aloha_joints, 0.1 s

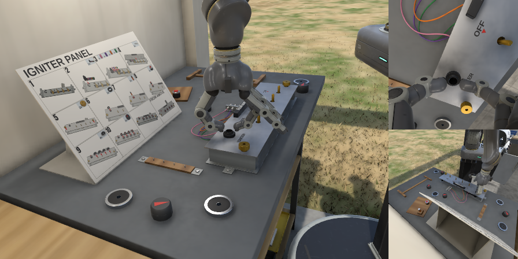R joints 7 34 23 119 -35 36 -153, 510 102 67, 0 0 -100, -100 3 0, 21, tips 0 -23 158, 30 125 157, 0 21 160, -30 124 157. Torso joints 827. Base. Camera 538 795 428, 8 -89 -46, -100 -5 -8
[0.120, 0.599, 0.399, 2.082, -0.604, 0.628, -2.667, 0.14, 0.000, -0.023, 0.158, 0.030, 0.125, 0.157, 0.000, 0.021, 0.160, -0.030, 0.124, 0.157, 0.827, 0.000, 0.000, 0.000]

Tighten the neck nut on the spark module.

[0.146, 0.619, 0.429, 2.081, -0.653, 0.627, -2.793, 0.14, 0.000, -0.023, 0.158, 0.030, 0.124, 0.157, 0.000, 0.020, 0.160, -0.030, 0.124, 0.157, 0.827, 0.000, 0.000, 0.000]
